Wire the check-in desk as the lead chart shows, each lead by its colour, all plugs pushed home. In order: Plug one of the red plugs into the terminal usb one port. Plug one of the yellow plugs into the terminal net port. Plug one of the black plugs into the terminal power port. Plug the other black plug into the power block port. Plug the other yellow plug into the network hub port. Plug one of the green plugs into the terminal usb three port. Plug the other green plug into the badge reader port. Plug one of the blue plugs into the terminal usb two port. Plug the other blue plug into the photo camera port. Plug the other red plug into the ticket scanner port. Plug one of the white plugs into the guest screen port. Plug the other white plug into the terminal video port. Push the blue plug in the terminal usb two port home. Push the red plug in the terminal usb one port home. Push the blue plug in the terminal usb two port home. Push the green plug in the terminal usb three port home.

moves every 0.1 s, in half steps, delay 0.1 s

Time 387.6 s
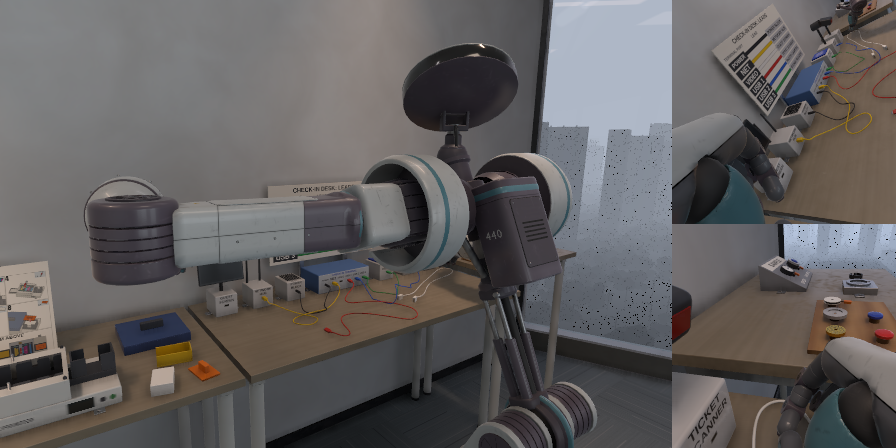C512 R634653758474583549586497551000t524550631i530564634m509555583e672595613 L399591532500598518469517407009t524462633i526420635m509446593e430539396

R481438474t500485503i498517502m500499509
R459426444t500486503i498516502m500500508e548472487
R440436416506496501500t500492501i498510501e559474476
R424462394508494501500t500498500i499503500e560484466
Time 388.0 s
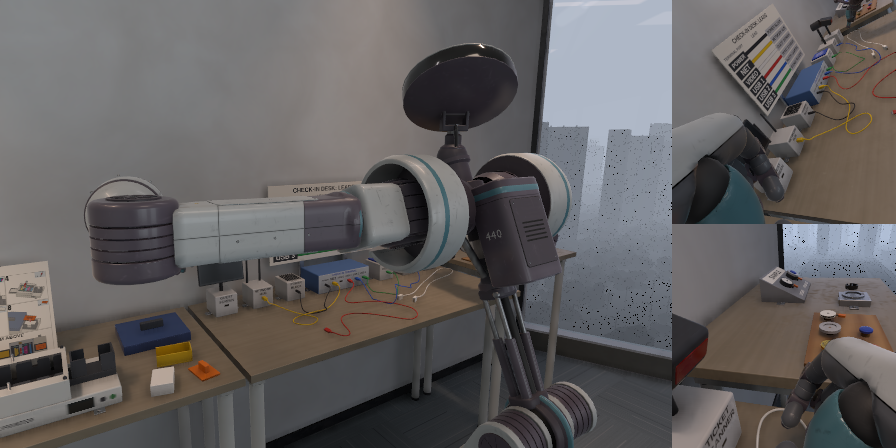C512 R630641752474583550586496550008t524538633i528578635m509554591e678591611 L399591532500598518469517407009t524462633i526420635m509446593e430539396

R417484383510492503500i499500500e552494465
R417494383512490503500e543498468
R415500383512490503500t500501500i499499500e533502471
R415502381512490503500i500499500e523510474
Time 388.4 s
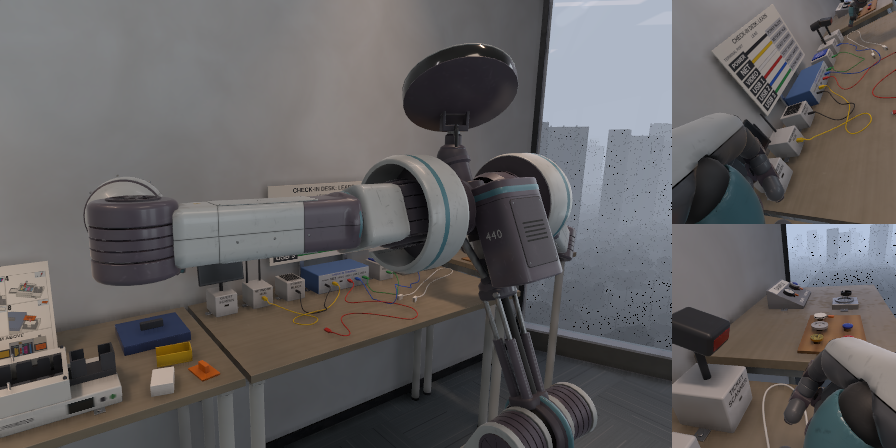C512 R613635728471578556584493554012t524536633i526581635m509554593e689589604 L399591532501598518469518407009t524462633i526420635m509446593e430539396

R415502381512490503500e512518477
R415504381512490503500i500499500e502524482
R413502383512492503500i500499500e491534485
R413504383510492503500e481544488
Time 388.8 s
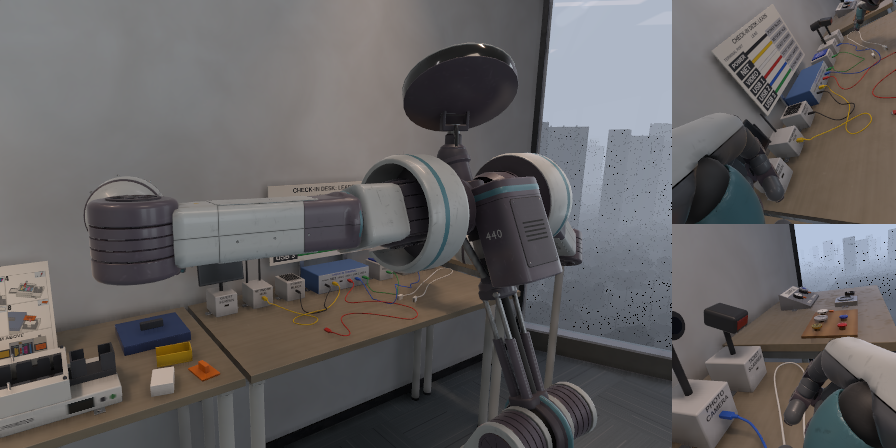C512 R595635703465571561580489559011t524536633i526580635m509554593e692592599 L399591532500598518469517407009t524462633i526420635m509446593e430539396

R413504381508492501500e471552489
R414502379506494501500e461560490
R411500381504496502500e447568491
R409500380502498502500e435574489
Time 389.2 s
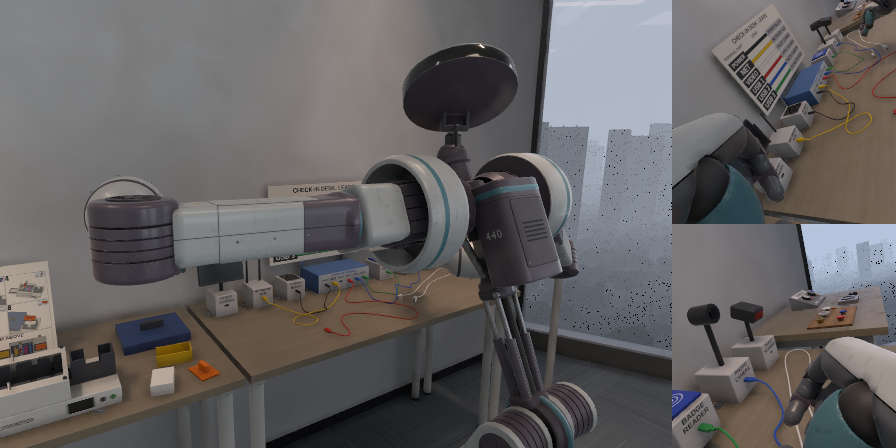C512 R575634674461566564577485562010t524537633i526580635m509554593e684607596 L399591532500598518469517407009t524462633i526420635m509446593e430539396

R409500380e421578490
R409500380498500502500e409578489
R409500380496502502500e397580486
R413498385494504499500e388582477
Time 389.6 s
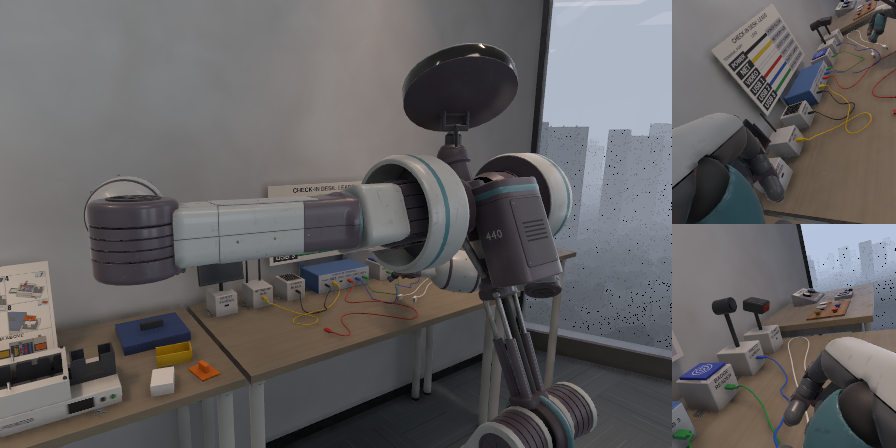C512 R559635651460566564577486563010t524537633i526579635m509554593e671619594 L399591532500598518469517407009t524462633i526420635m509446593e430539396

R425500402492504499500e392600435
R439500424492502499500e400614392
R450500433494504499500e406606374
R452500433494504499500e404588374
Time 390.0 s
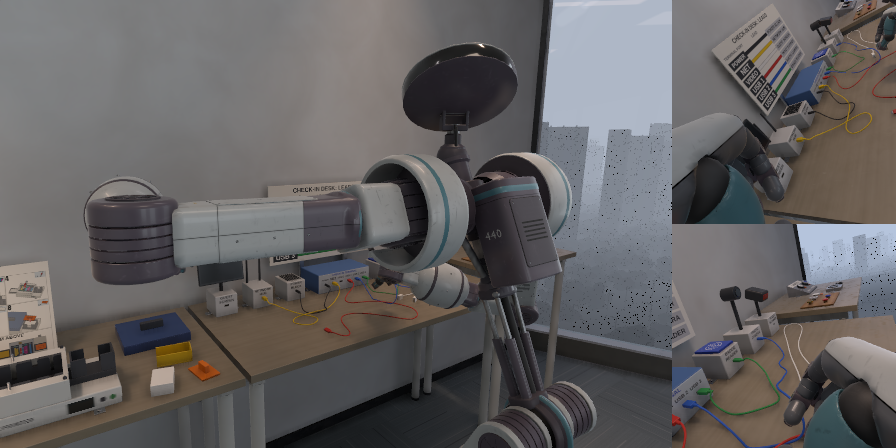C512 R543634630462569561578489562010t524537633i526579635m509554593e649640581 L399591532500598518469517407009t524462633i526420635m509446593e430539396

R447500428494504499500e396574371
R441502424494506499500e391562368
R438500419494506499500e387546366
R433498411492506499500e383530362
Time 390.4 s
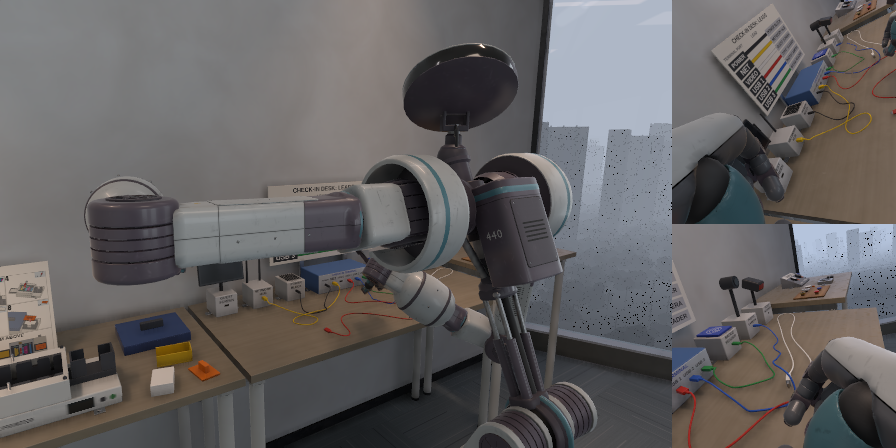C512 R531634612464573558580493559010t524537633i526579635m509554593e621658547 L399591532500598518469517407009t524462633i526420635m509446593e430539396

R427498402490506499500e382516357
R420502395488508499500e382502355
R414508391488508499500e389488360
R410522391490506499500e410480376
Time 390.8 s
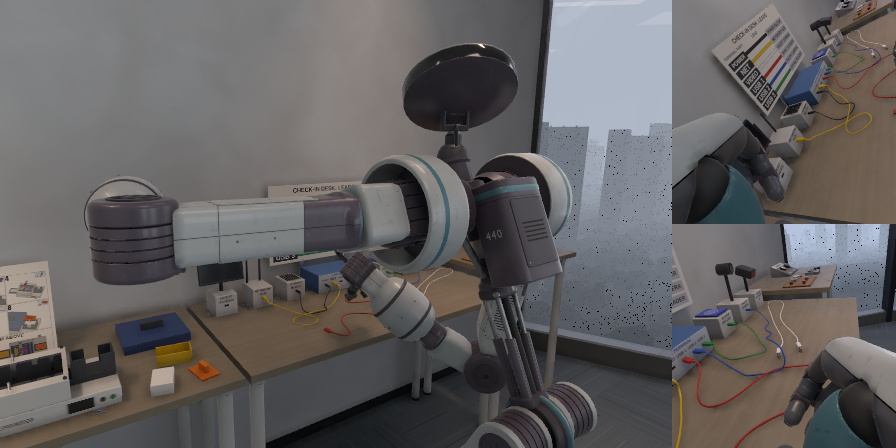C512 R516634591468578553583497555010t524537633i526579635m509554593e597659516 L399591532500598518469517407009t524462633i526420635m509446593e430539396

R412538399492504499500e435478403
R432554433e469486453
R455564469e498498498
R477560494e512506519
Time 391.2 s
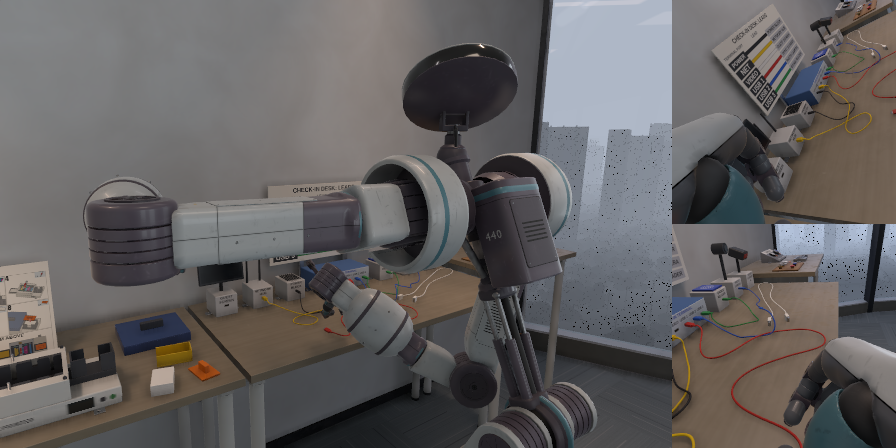C512 R501642573470581551585498553010t524537633i526579635m509554593e588656503 L399591532500598518469517407009t524462633i526420635m509446593e430539396

R491540505498500502500e512506521
R500518504e507504513
Re504500504
R500500500
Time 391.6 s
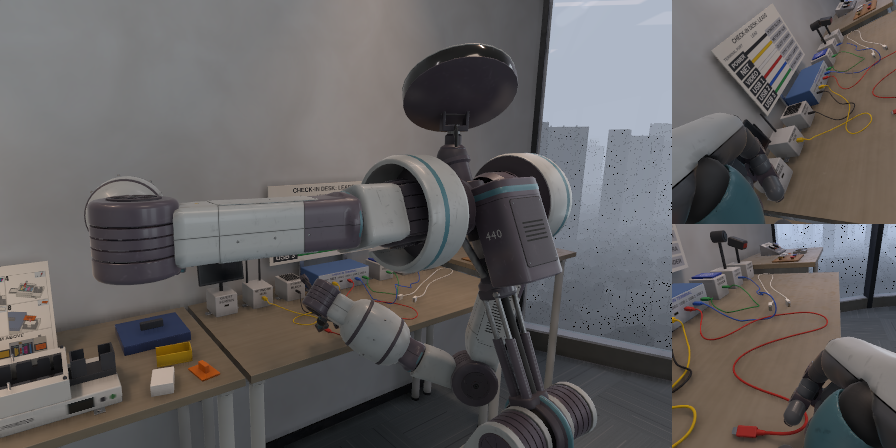C512 R497651572470581551585499552010t524537633i526579635m509554593e590657507 L399591532500598518469517407009t524462633i526420635m509446593e430539396

hold
hold
hold
hold
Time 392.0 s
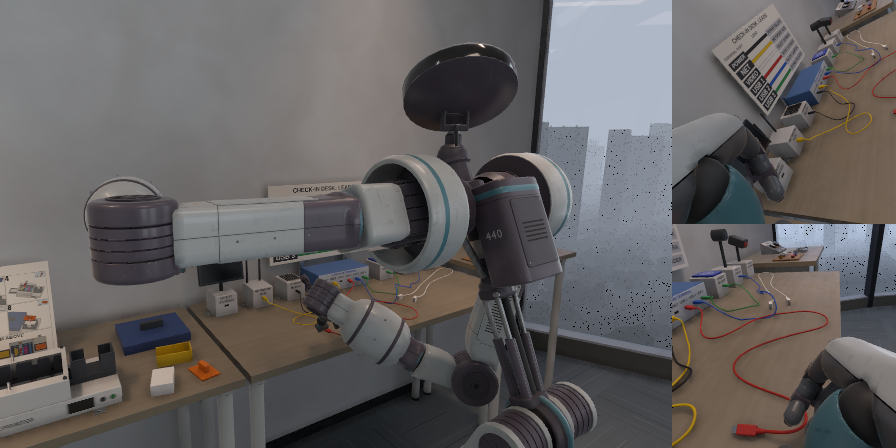C512 R497651572470581550585499553010t524537633i526579635m509554593e590657507 L399591532500598518469517407009t524462633i526420635m509446593e430539396

R500500502
hold
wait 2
R503502510500498500500e505504515
R504508524e509506531
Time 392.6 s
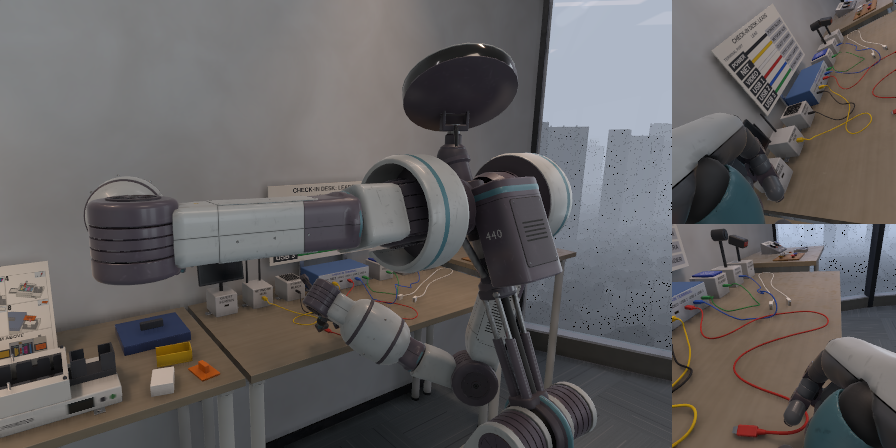C512 R497651573470581550585499553010t524537633i526579635m509554593e590657507 L399591532500598518469517407009t524462633i526420635m509446593e430539396

R506518543498496500500e517508554
R507526553e525508571
R505532547500496502500e525506569
R499534532e521504552
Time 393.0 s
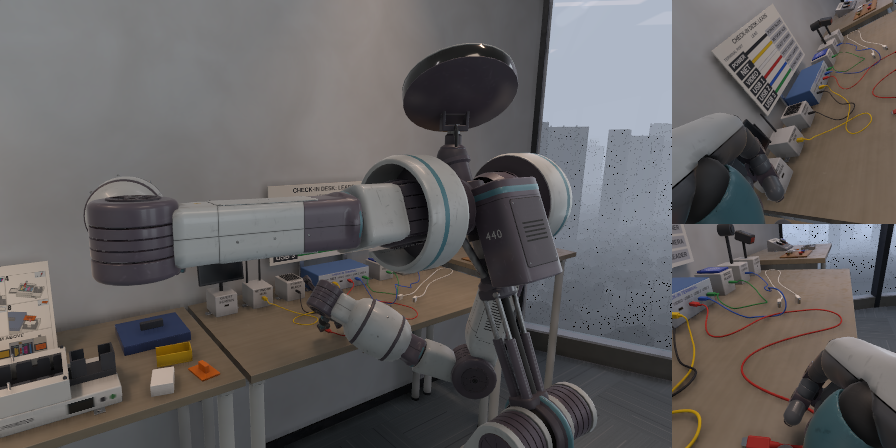C512 R498655582469581549584499555010t524537633i526579635m509554593e593658518 L399591532500598518469517407009t524462633i526420635m509446593e430539396

R498526516e513500533
R497516506e506500521
hold
R500504500
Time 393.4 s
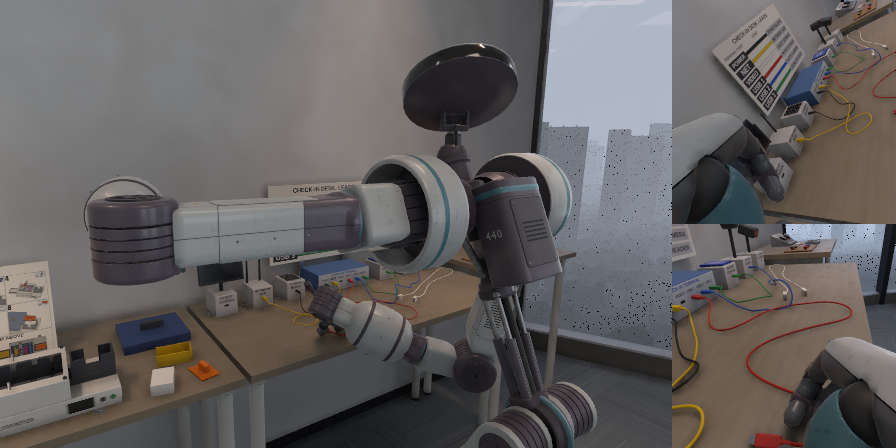C512 R498661585467581549583500556010t524537633i526579635m509554593e597659526 L399591532500598518469517407009t524462633i526420635m509446593e430539396

hold
hold
hold
hold
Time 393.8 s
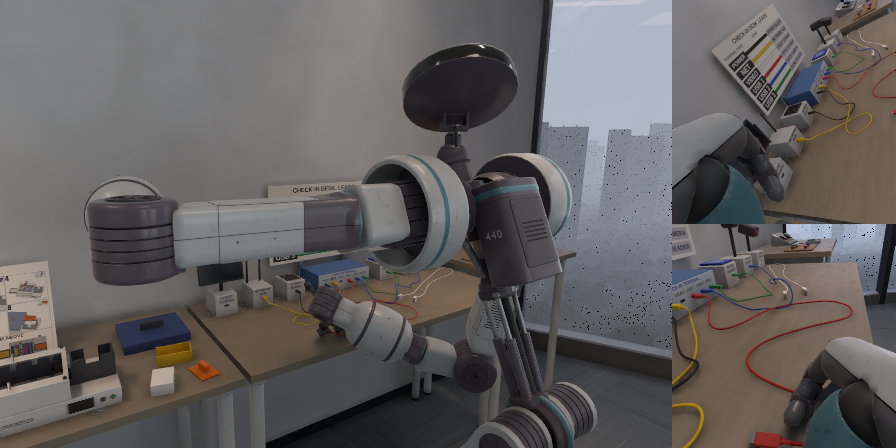C512 R498661585467581549583500556010t524537633i526579635m509554593e597659526 L399591532500598518469517407009t524462633i526420635m509446593e430539396

R500500498
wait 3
R500502500
R500504500
R500504502
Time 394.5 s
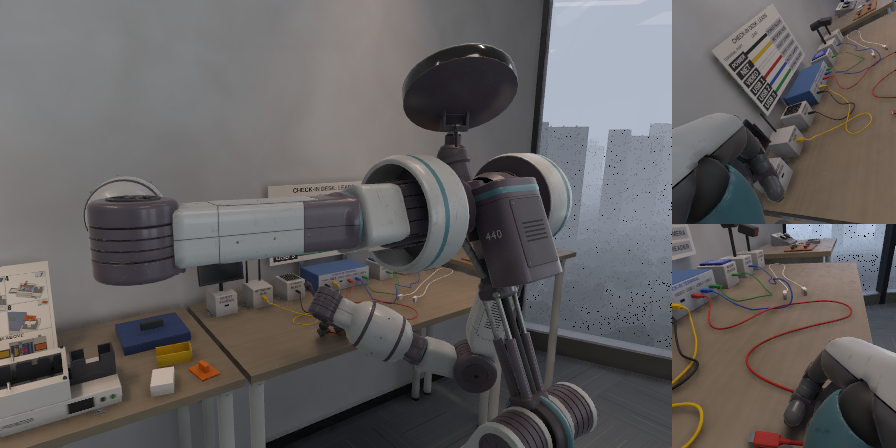C512 R498661585467581549583500556010t524537633i526579635m509554593e597659526 L399591532500598518469517407009t524462633i526420635m509446593e430539396

R500506502e501498508
R500506500e503498510
R500506500e501500506
R500508498e502500504
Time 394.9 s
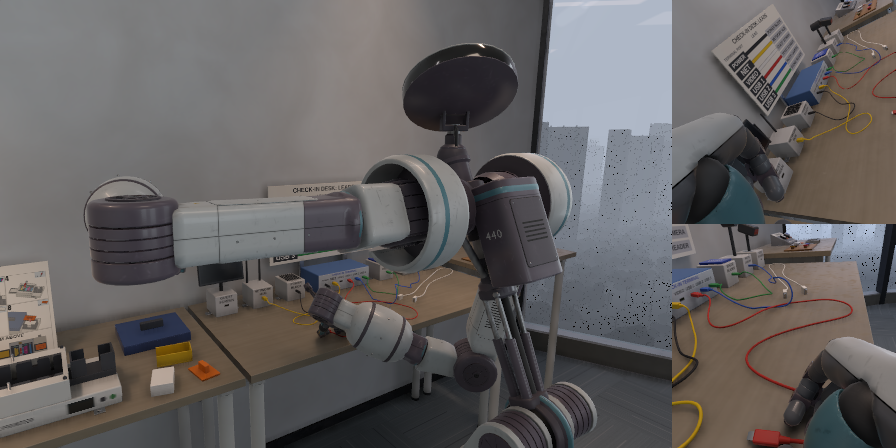C512 R498662585467581549583500556010t524537633i526579635m509554593e597659527 L399591532500598518469517407009t524462633i526420635m509446593e430539396

R500508498e502500504
R500508500t500500501e502500504
R500500500t500500501
hold
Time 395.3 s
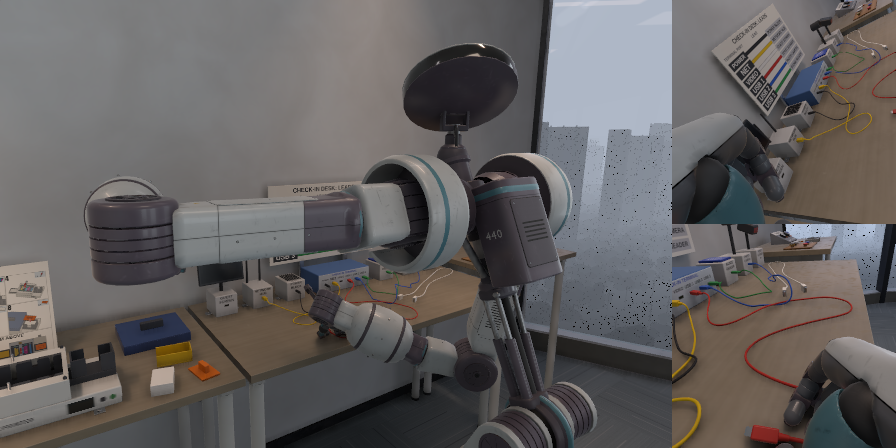C512 R498663585467581549583500556010t525537632i526579635m509554593e598659528 L399591532500598518469517407009t524462633i526420635m509446593e430539396

hold
hold
hold
Rt499500501
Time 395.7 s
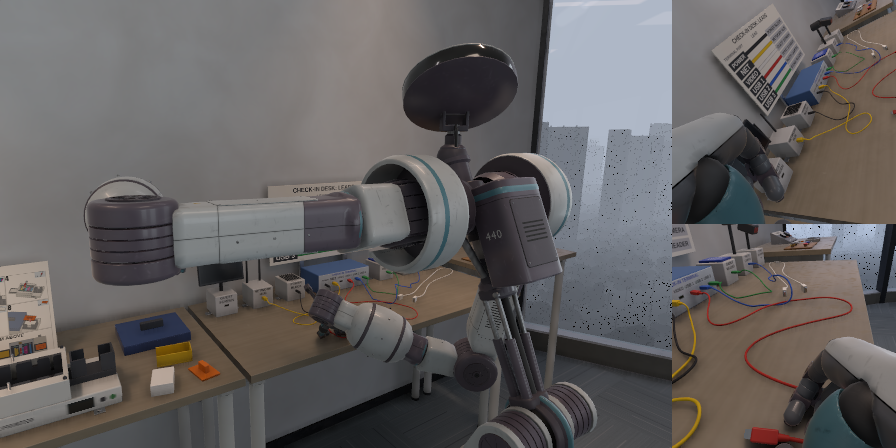C512 R498663585467581549583500556009t525537633i526579635m509554593e598659528 L399591532500598518469517407009t524462633i526420635m509446593e430539396

hold
R500502502t499503500i500496500
Rt500504500i501495500
R500504502t500504500i501495500
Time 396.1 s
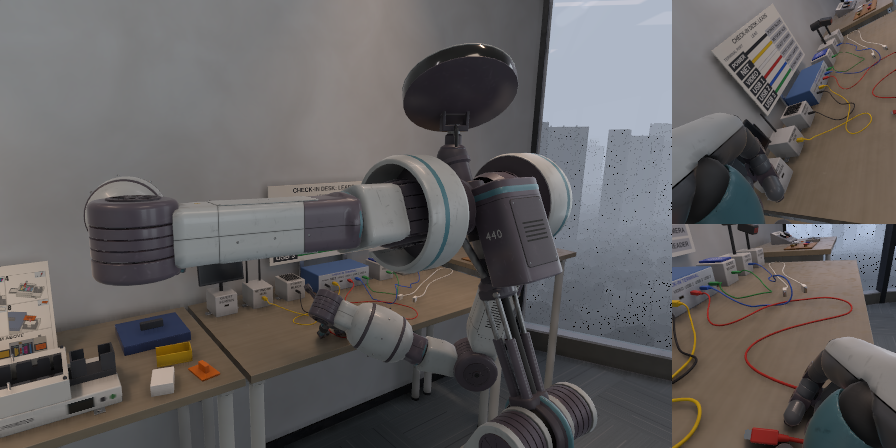C512 R498663585467581549583500556008t524538633i526578635m509554593e598659528 L399591532500598518469517407009t524462633i526420635m509446593e430539396

Rt500503500i501495500
Rt499503500i500495500
Ri500495500
R502504502500500498500t499503500i500495500
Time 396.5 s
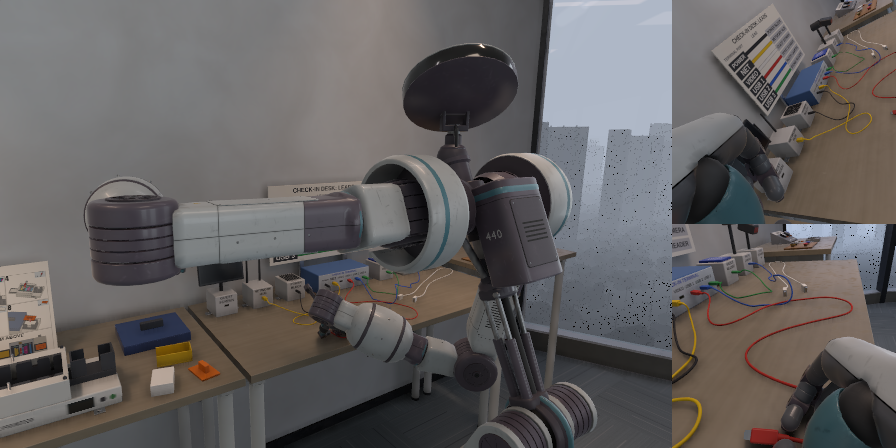C512 R498663585467581549583500556000t525542633i527571635m509554593e598659528 L399591532500598518469517407009t524462633i526420635m509446593e430539396

Rt499504500i501495500
Rt499502499i500498499
Rt500504498i501497498m500500497
Ri500497498m500500496
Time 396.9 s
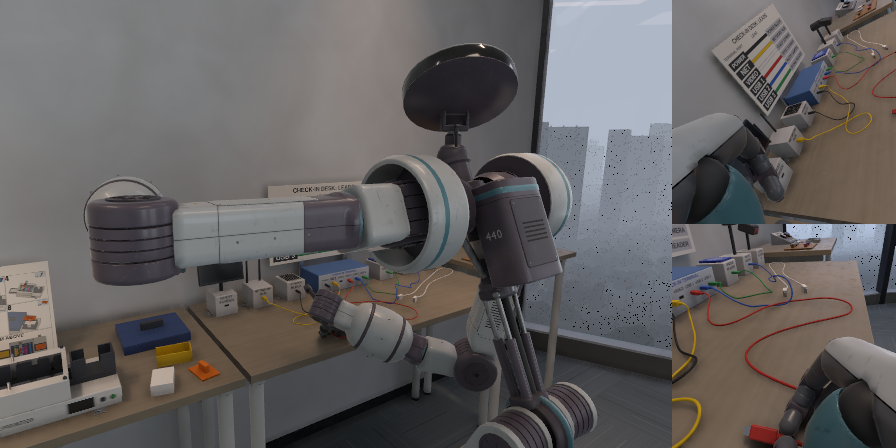C512 R498663585468581549583500556000t525544633i528567635m509554593e598659528 L399591532500598518469517407009t524462633i526420635m509446593e430539396

Rt499503499
R500502500m500500497
R500500500t499503499i500497499m500500497
R500496502t500504499m500500497
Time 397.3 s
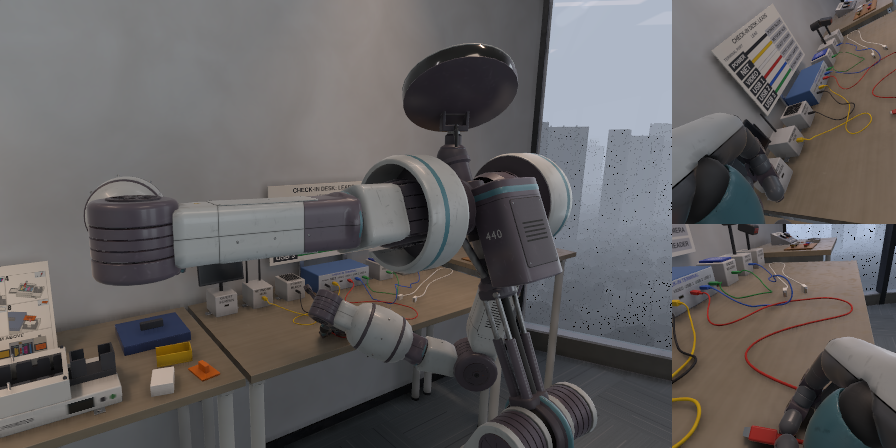C512 R498663585468581549583500556000t525545632i528566635m509554589e598659528 L399591532500598518469517407009t524462633i526420635m509446593e430539396

R501486506i501496498m500500497e495498493
R503474508t500505498i501495498m500500497e491498487
R507464511i501496498m500500496e489498487
R512458517t500504498m500500496e489498489
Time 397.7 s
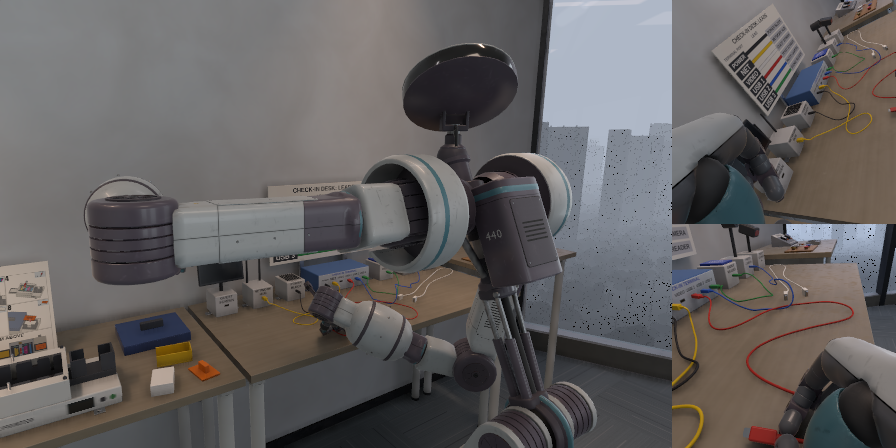C512 R498659587468581549583500556000t525546633i528566635m509554584e596659526 L399591532500598518469517407009t524462633i526420635m509446593e430539396

R524454524500502502500m500500496e497500494
R537454532m500501497e508502499
R554458542498500502500
R569462549498500502500
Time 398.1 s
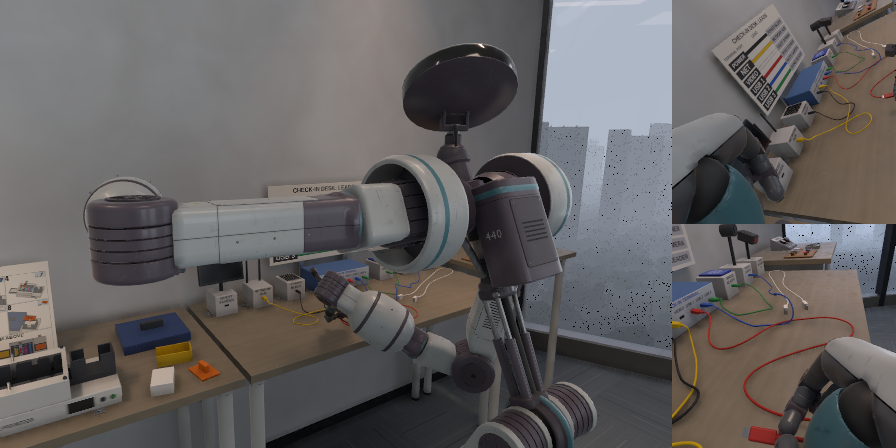C512 R505649592467581548583501555000t525546633i528566635m509555580e598659526 L399591532500598518469518407009t524462633i526420635m509446593e430539396

R581470550498502504500
R589478553e548508487
R595486554498502504500e551508475
R597492552498502504500t500506498i501495497m500500499e559506490
